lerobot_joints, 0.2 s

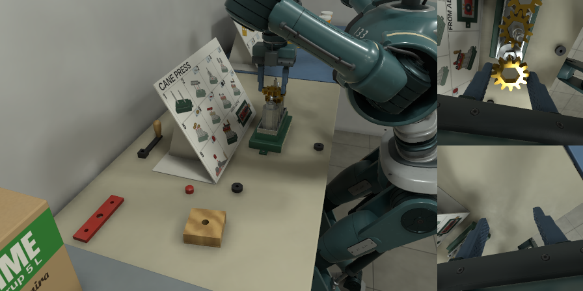R joints 114 73 -89 113 -74 108 -107, 371 -341 253, 1 0 -100, -51 -86 -1, 68. L joints 122 19 -105 117 116 -75 -1, 322 25 187, -1 1 -100, -100 1 1, 53. Torso joints 339. Base. Camera 157 903 570, 30 -78 -55, -94 -34 -2
{"right_j1.pos": 114.0, "right_j2.pos": 73.1, "right_j3.pos": -89.1, "right_j4.pos": 113.2, "right_j5.pos": -73.8, "right_j6.pos": 108.5, "right_j7.pos": -106.7, "right_grip.pos": 62, "left_j1.pos": 121.6, "left_j2.pos": 19.5, "left_j3.pos": -104.6, "left_j4.pos": 117.0, "left_j5.pos": 116.4, "left_j6.pos": -75.3, "left_j7.pos": -0.6, "left_grip.pos": 48, "t1.pos": 339.1, "forward.pos": 0.0, "left.pos": 0.0, "turn_left.pos": 0.0}

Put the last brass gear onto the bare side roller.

{"right_j1.pos": 114.0, "right_j2.pos": 73.1, "right_j3.pos": -89.1, "right_j4.pos": 113.3, "right_j5.pos": -73.7, "right_j6.pos": 108.5, "right_j7.pos": -106.6, "right_grip.pos": 62, "left_j1.pos": 119.2, "left_j2.pos": 17.7, "left_j3.pos": -106.3, "left_j4.pos": 117.2, "left_j5.pos": 113.1, "left_j6.pos": -72.6, "left_j7.pos": 1.6, "left_grip.pos": 38, "t1.pos": 339.1, "forward.pos": -0.1, "left.pos": 0.1, "turn_left.pos": 0.0}
